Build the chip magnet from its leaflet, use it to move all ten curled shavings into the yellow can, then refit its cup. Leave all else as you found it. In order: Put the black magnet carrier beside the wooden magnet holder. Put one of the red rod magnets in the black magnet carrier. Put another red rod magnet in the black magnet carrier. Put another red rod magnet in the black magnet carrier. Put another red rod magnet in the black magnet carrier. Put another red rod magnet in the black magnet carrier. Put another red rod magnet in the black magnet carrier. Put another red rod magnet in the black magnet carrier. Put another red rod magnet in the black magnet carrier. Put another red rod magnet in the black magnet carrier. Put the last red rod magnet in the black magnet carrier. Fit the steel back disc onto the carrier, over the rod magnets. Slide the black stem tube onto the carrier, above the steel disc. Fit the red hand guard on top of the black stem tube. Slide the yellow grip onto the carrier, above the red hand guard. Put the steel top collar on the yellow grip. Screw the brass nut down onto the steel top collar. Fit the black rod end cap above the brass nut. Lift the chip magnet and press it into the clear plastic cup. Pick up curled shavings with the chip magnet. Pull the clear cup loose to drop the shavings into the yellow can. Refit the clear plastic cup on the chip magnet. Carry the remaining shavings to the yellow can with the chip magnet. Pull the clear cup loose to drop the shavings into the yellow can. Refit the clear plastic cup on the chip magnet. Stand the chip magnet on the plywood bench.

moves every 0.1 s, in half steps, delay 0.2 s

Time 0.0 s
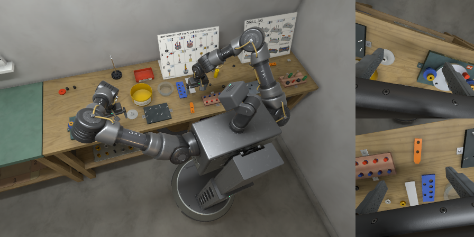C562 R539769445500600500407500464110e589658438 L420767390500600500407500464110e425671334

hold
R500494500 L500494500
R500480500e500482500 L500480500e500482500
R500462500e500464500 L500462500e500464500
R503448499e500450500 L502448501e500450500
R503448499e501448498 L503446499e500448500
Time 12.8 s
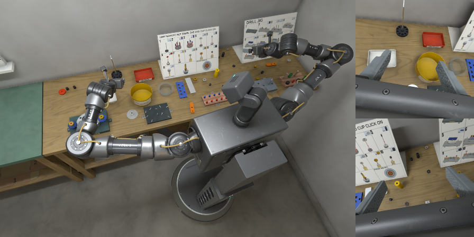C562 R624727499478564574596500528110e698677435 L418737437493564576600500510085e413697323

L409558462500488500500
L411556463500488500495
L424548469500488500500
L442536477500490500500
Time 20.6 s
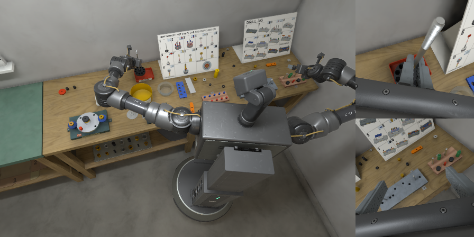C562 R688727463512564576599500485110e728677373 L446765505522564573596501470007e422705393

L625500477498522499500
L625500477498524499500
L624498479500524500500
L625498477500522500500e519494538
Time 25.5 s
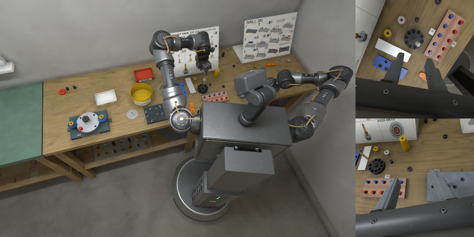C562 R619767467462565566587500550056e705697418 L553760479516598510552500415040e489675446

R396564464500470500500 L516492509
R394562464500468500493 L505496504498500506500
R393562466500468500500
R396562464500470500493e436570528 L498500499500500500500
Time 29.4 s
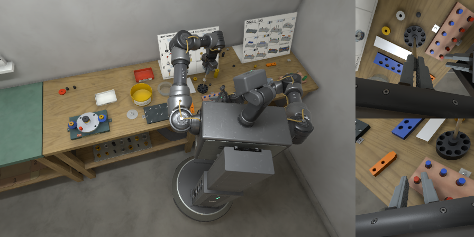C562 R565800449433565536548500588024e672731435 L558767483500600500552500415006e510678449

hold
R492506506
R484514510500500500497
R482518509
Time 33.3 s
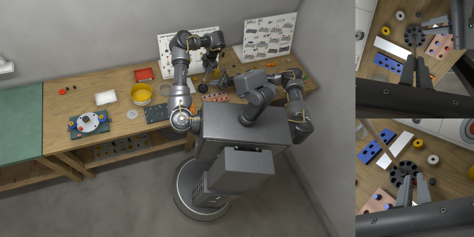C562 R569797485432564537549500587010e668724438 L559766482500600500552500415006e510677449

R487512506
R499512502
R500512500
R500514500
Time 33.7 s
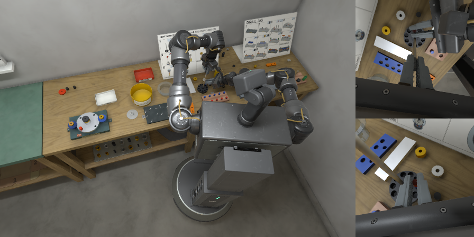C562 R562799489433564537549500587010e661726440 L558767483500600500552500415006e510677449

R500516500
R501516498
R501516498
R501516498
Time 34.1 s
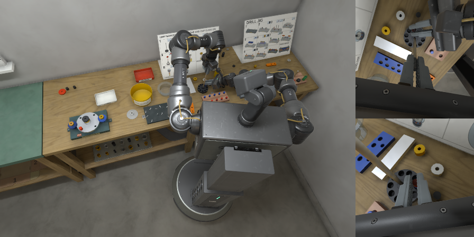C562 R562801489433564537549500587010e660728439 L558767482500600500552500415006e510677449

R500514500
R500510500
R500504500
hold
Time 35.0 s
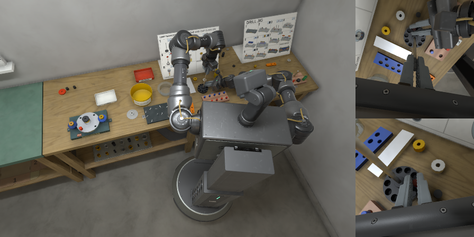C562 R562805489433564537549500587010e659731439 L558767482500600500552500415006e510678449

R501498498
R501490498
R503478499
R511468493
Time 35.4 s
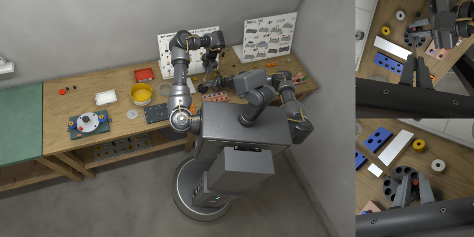C562 R562805489433564537549500587016e659731439 L558767482500600500552500415006e510678449

R519466481500500500503
R525476454501500498503
R529490423501500498504
R529498402e554498484
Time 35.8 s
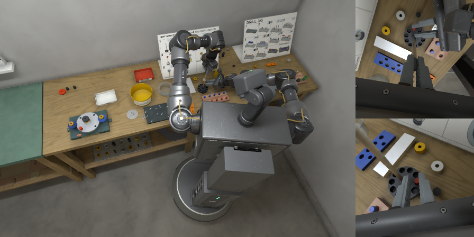C562 R564800486433564538549500587019e662727439 L558767483500600500552500415006e510678449

R530502394e552502481
R528502393
R527504395498498499504
R524502413
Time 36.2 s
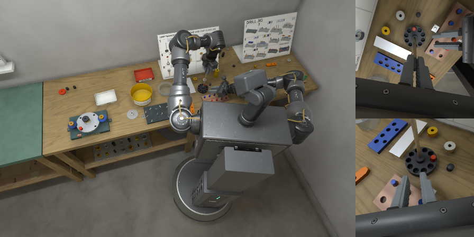C562 R570799468433564538549499587020e672726436 L558766482500600500552500415006e510677449

R519502435
R510502461
hold
hold
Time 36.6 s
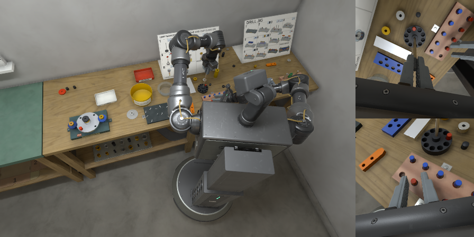C562 R575800453433565537548500588024e680729432 L559767482500600500552500415006e510677449

hold
R489506507 L500498500
R482512511500500500497
R480518510500500500497
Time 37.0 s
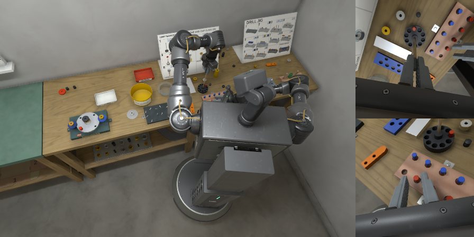C562 R575800452433565537548500588024e681730431 L558767482500600500552500415006e510677449

R485518508
R492518504
R497516501
hold
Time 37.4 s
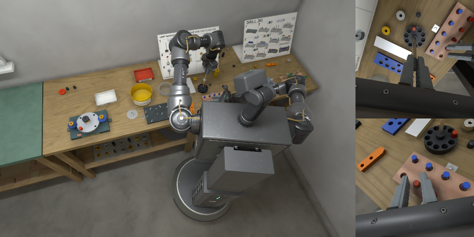C562 R571803454433565537548500588021e678732432 L558767483500600500552500415006e510677449

R500504500
R500500500500500500497
hold
hold
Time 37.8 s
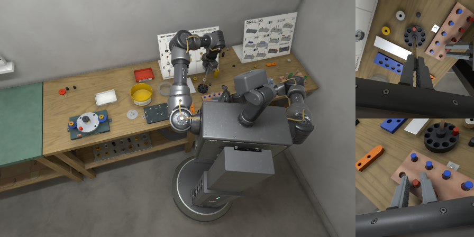C562 R571805454433565537548500588021e677734432 L558766483500600500552500415006e510677449

R500500500500500500491
hold
hold
hold
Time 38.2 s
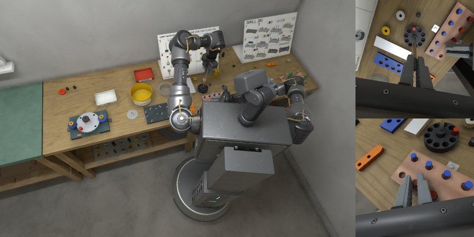C562 R571805454433565537548500588011e677734432 L558766483500600500552500415006e510677449

R500490500502500501497
R500478500
R500466500
R498462499e500464513
R495462509
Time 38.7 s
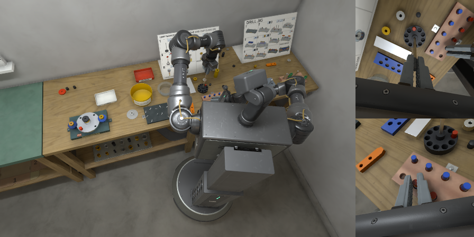C562 R571802454433564537548500588010e677733432 L558767483500600500552500415006e510677449

R490462524
R482476551
R475492572
R476506574
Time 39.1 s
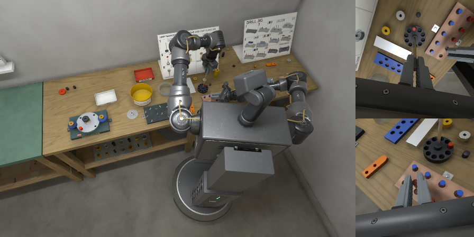C562 R570795457433564537548500588010e677726434 L558766482500600500552500415006e510678449

R482512557
R490510532
R496504511
R499500502500500500500
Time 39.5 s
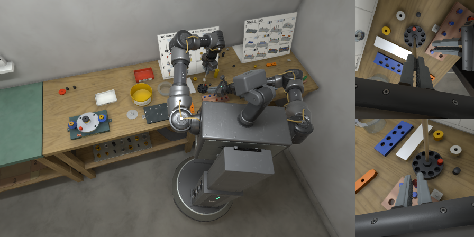C562 R566797470433564537548500588010e671725437 L558767483500600500552500415006e510678449

hold
hold
R480500510
R462502519
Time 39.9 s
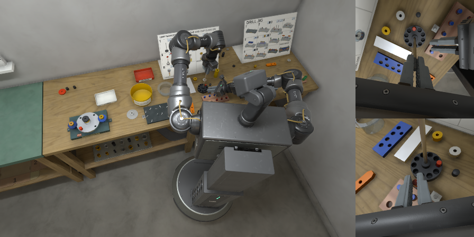C562 R566797470433564537548500588010e670725437 L558766482500600500552500415006e510678449

R450504526
R455508523
R472508516
R487510506
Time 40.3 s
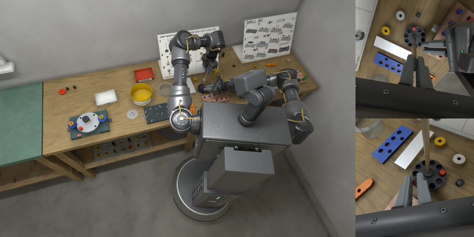C562 R559798474433564537548500588010e664726439 L558767483500600500552500415006e510678449

R500512500
R501514498
R500516500
R500516500
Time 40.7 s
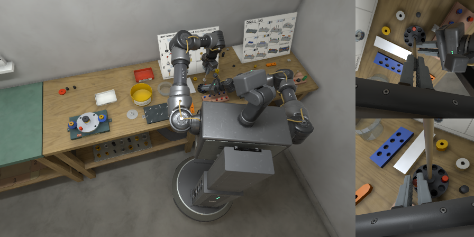C562 R556800475433564537548500588010e659728440 L558766483500600500552500415006e510678449

R501516498
R503514499e496506499
R500514500e496504499
R500514500e496506499
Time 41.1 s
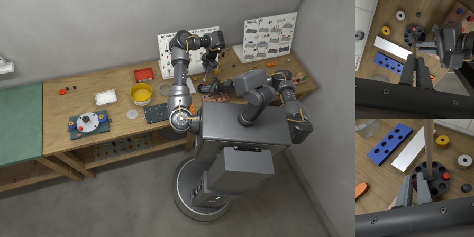C562 R556803475433564537548500588010e659730439 L558767483500600500552500415006e510678449

hold
R501504498
hold
hold
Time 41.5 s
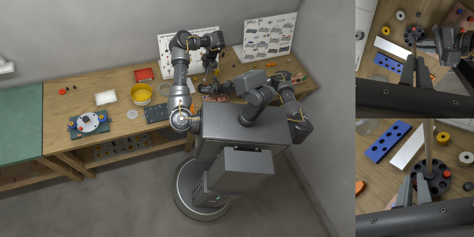C562 R556805476433564537548500588010e658731439 L558767483500600500552500415006e510678449

hold
R500502500500500500506
hold
R500500500
hold
R500496500
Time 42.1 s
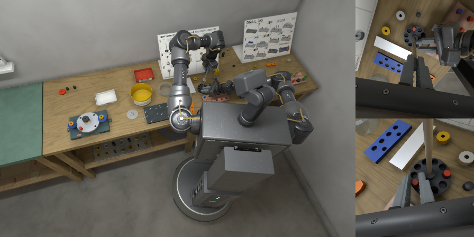C562 R556805476433564537548500588016e658731439 L558767483500600500552500415006e510678449

R501488498
R503476497
R516468488
R535466477500500500503
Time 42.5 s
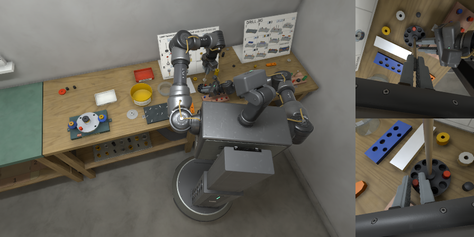C562 R556804475433564537548500588016e658731439 L558767483500600500552500415006e510678449

R560478456
R583492438500500500506
R595502426
R593504427e598500458
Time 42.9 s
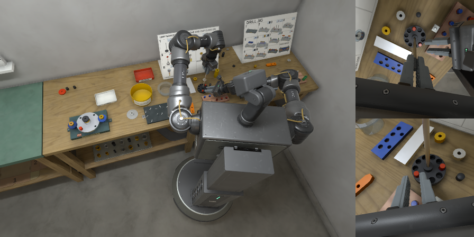C562 R564799470433564537548500588022e666727438 L558767483500600500552500415006e510678449

R580506435e582502459
R560502452e564500466
R533502471e538502479
R514500490500500500503e513500492
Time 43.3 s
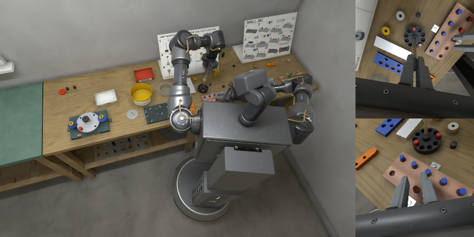C562 R581800457433564537548500588022e684727431 L559766482500600500552500415006e510677449

hold
hold
hold
hold
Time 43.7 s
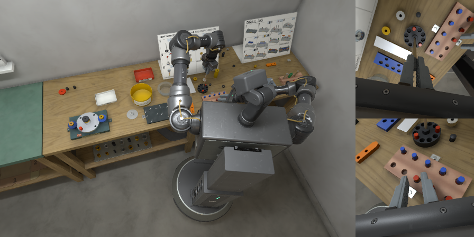C562 R584800455433564537548500588025e689728428 L558767483500600500552500415006e510678449

hold
R490506505
R480512510500500500497
R477516512
R485516508500500500497
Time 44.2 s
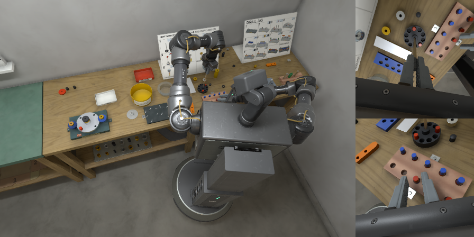C562 R583800455433564537548500588025e688728428 L559766482500600500552500415006e510678449

R493516502
R498516499
R500512500
hold
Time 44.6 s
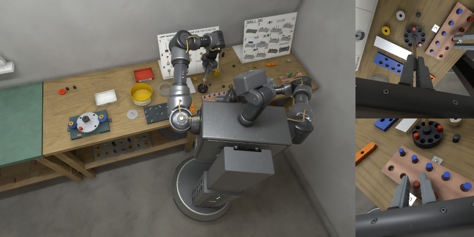C562 R580804457433564537548500588020e685730429 L558767483500600500552500415006e510678449

R500500500
R501498498500500500489
hold
hold
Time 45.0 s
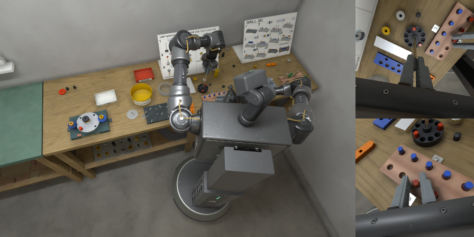C562 R580805457433564537548500588020e685732429 L558767483500600500552500415006e510678449

R500500500
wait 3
R500488500
R500476500
R500460500
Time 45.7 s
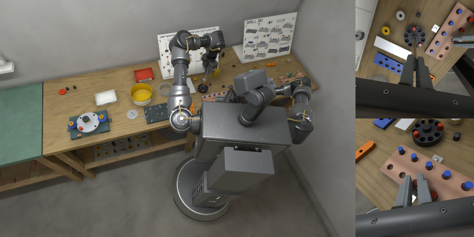C562 R580805457433564537548500588011e685731429 L558767483500600500552500415006e510678449

R497456503
R487460521
R475470545e469468524
R460486571e448476532
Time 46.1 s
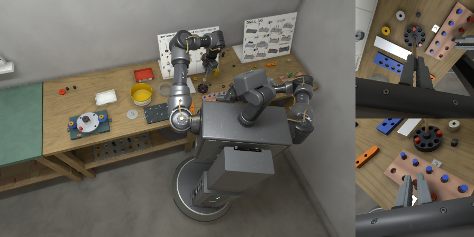C562 R580799457433564537548500588011e686727430 L558767483500600500552500415006e510678449

R453496588e437486532
R455506580e441500525
R467510563e452502518
R483510534e474504508
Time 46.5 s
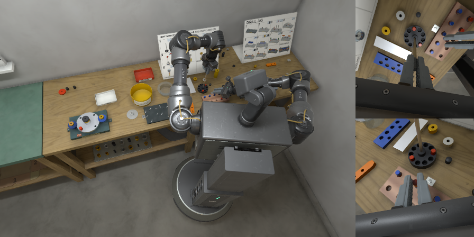C562 R574795468433564537548500588011e677723435 L558767483500600500552500415006e510678449

hold
hold
R501498498
hold
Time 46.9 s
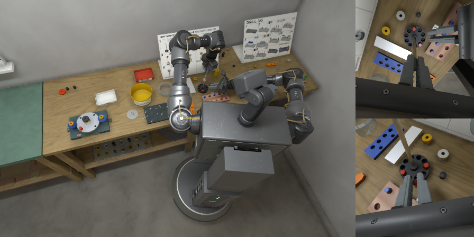C562 R569797477433564537548500588011e671723437 L558767483500600500552500415006e510678449

R490500505
R472504516
R465510518
R473512512
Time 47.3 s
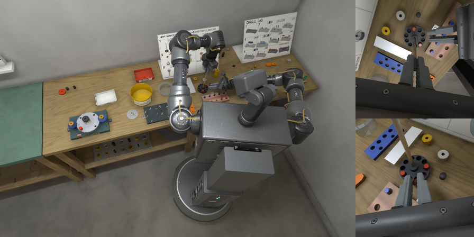C562 R568797478433564537548500588011e670723438 L558767483500600500552500415006e510678449

R490514505
R498514499
R503514499
R500514500
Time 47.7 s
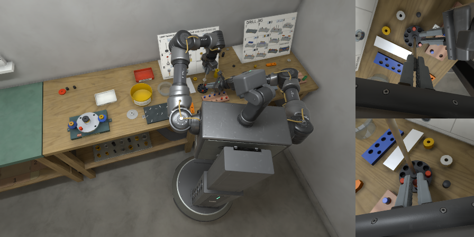C562 R564799480433564537548500588011e665725439 L558767483500600500552500415006e510678449

R500514500
R500516500
R501516498
R501518498
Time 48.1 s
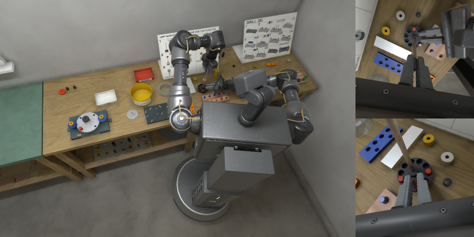C562 R564802480433564537548500588011e664728438 L558767483500600500552500415006e510678449

R501514498
hold
hold
hold
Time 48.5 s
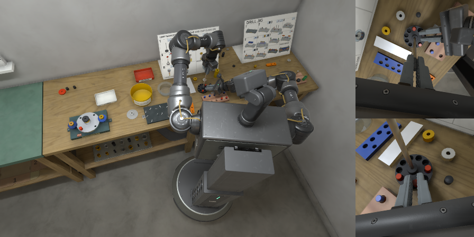C562 R564805480433564537548500588010e664730438 L558767483500600500552500415006e510678449

R500500500500500500506
hold
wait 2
R499494497
R501486498
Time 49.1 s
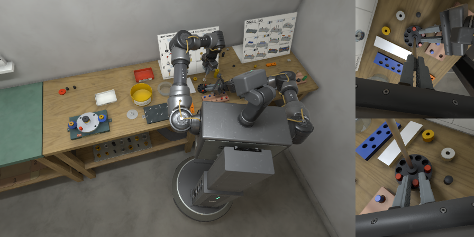C562 R564805480433564537548500588016e664730438 L558767483500600500552500415006e510678449

R505474497
R514468494
R530470480
R550482462
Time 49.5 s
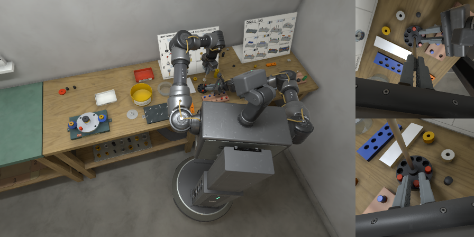C562 R564803480433564537548500588016e665729438 L558767483500600500552500415006e510678449

R568492446499500502504 L501498498500488500500
R579500437e582494467 L501498498500466500500
R580504433500500500506 L501498498500446500500
R580502435 L500498500500438500500e500498500
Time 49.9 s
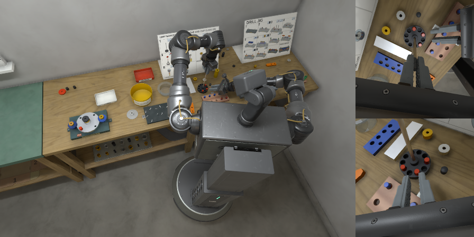C562 R572799474433564537548500588016e675726435 L558767483500600500554500416006e510678449

R572502439 L500498500500436500500e503490497
R560502450 L500498500500436500500
R540502467 L501498498500450500500
R519502485 L500498500500472500500
